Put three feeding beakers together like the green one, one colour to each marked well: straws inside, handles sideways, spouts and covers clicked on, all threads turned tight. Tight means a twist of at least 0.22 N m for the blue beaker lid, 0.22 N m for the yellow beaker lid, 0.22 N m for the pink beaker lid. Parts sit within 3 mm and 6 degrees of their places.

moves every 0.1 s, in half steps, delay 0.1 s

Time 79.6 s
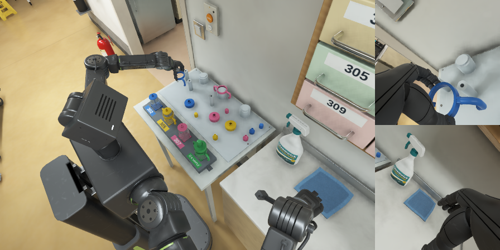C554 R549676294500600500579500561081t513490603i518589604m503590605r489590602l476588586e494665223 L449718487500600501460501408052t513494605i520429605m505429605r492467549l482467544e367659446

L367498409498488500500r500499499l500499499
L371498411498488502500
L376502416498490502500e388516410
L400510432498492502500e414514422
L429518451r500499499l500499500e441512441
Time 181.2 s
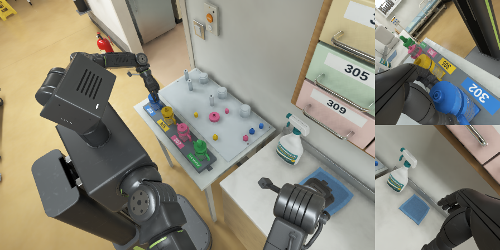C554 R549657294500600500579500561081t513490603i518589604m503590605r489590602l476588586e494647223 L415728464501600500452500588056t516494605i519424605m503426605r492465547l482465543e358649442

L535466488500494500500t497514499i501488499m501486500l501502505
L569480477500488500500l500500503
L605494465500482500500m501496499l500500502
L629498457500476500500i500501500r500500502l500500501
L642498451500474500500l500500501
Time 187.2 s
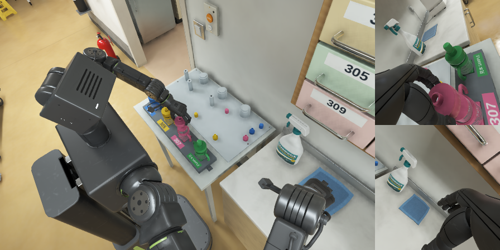C554 R549658294500600500579500561081t513490603i518589604m503590605r489590602l476588586e494646223 L457717408500600500408500538051t513496605i520432605m505432605r492465548l482466544e372649447

L499560494e524518504
L499566494
L498548498
L498526500
L496514499
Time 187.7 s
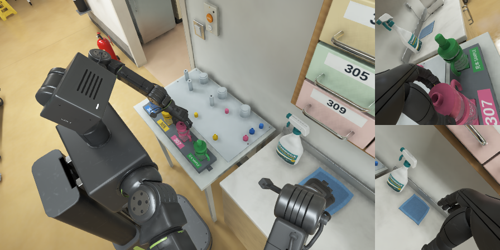C554 R550658294500600500579500561081t513490603i518589604m503590605r489590602l476588586e494647223 L458727407500600500408500538051t513496605i520432605m505432605r492465548l482466544e375652447

hold
L498502500
hold
hold
L498500500500518500500t502476497m500511497r499499499l500499499
L498500500502538500500
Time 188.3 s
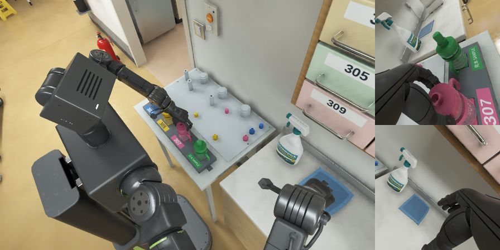C554 R549658294500600500579500561081t513490603i518589604m503590605r489590602l476588586e494647223 L457728407500600500408500539051t513496605i520432605m505432605r492465548l482466544e376653447

L496502499502568500500
L496502499502590502500
L496500499500608500500
L496500497498622500500
L496500497498632500500
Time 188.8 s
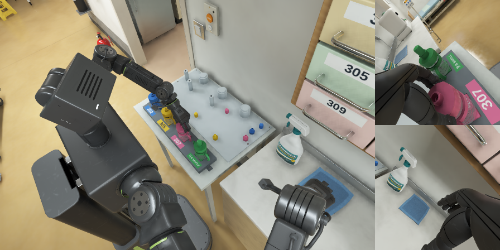C554 R550658294500600500579500561081t513490603i518589604m503590605r489590602l476588586e494646223 L457728407499600502440498580051t514495605i520431605m505431605r491464547l481465543e383649449

L496500497498638500500t499477498i499513499e598516498
L496500497498640502500
L496500497498640502500e616504487
L494500499500638502500e629480479
L496500499500638502500e639446471
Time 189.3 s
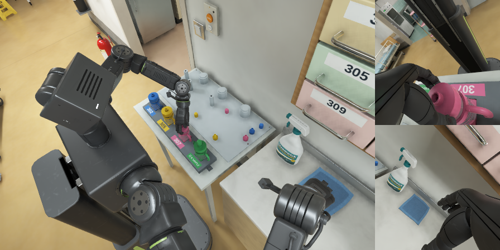C554 R550658294500600500579500561081t513490603i518589604m503590605r489590602l476588586e494646223 L457728406501600500531500595051t514496605i520432605m505432605r491464547l481465543e401652448

L496500501502638500500e643428459
Re502502500 L495500503502638500500e639422447
L495500505504638501500e624424438
L495502505504640503500e611436434
L497500506504640501500e595448433
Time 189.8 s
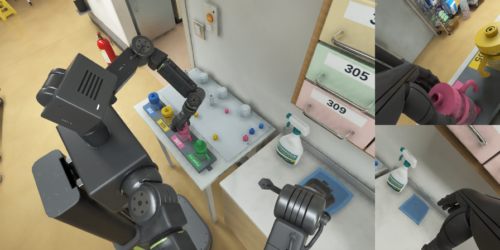C554 R550658294500600500579500561081t513490603i518589604m503590605r489590602l476588586e494647223 L456728407501600499596499529051t514496605i520432605m505432605r491464547l481465543e428639441

L497500504502640500500e583446431
L499500504502622500500
L499500504502596500500
L500500502502564500500
hold
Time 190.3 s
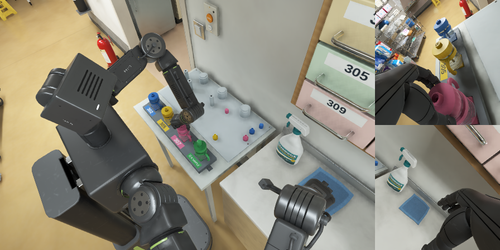C554 R550658294500600500579500561081t513490603i518589604m503590605r489590602l476588586e494647223 L456728407500600500586500448051t513496605i520432606m505432605r491464547l481465543e442629429

hold
Lt499476497i499512498
hold
hold
Lt500483499i499508499m500508499
